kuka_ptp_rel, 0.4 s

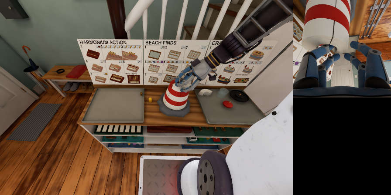R joints 17 12 127 42 59 142, 683 26 210, 5 58 -81, -99 12 3, 39, tips 18 -27 146, 18 28 146, -18 12 147, -18 -14 146. Torso joints 404. Base. Camera 292 191 552, 66 1 -76, 2 -100 0

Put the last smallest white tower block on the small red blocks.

PTP_REL {A1 0.11, A2 -1.08, A3 -0.84, A4 -0.81, A5 1.48, A6 1.42}
GRIP(41.5)
SET_thumb({thumb_x -0.2, thumb_y 2.6, thumb_z 0.4})
SET_index({index_x 0.0, index_y -3.6, index_z 0.0})
SET_middle({middle_x 0.0, middle_y 5.9, middle_z 0.0})
SET_ring({ring_x 0.0, ring_y -4.2, ring_z 0.1})
